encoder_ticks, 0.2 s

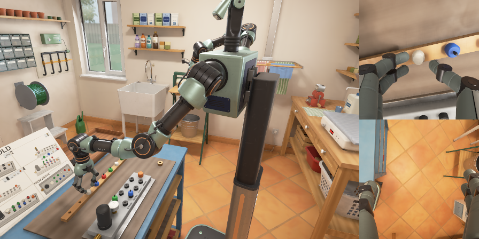R joints 1 119 137 -95 61 -58, 434 -369 444, 41 -15 -90, 32 -90 29, 126, tips 0 -75 146, 12 74 147, -12 74 147. L joints 27 22 57 20 -87 74, 537 433 63, -1 0 -100, -7 -100 0, 29, tips 0 23 145, 12 -23 146, -12 -23 147. Torso joints 907. Base. Camera -192 910 745, 43 -81 -39, -88 -48 3
2064,3399,3609,968,2740,1383,126,0,-75,146,12,74,147,-12,74,147,2356,2303,2700,2275,1061,2893,29,0,23,145,12,-23,146,-12,-23,147,907,0,0,2048

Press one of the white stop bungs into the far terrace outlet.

2064,3398,3610,967,2740,1383,126,0,-75,146,12,74,147,-12,74,147,2364,2293,2655,2267,1099,2882,25,0,21,145,12,-21,146,-12,-20,147,907,0,0,2048
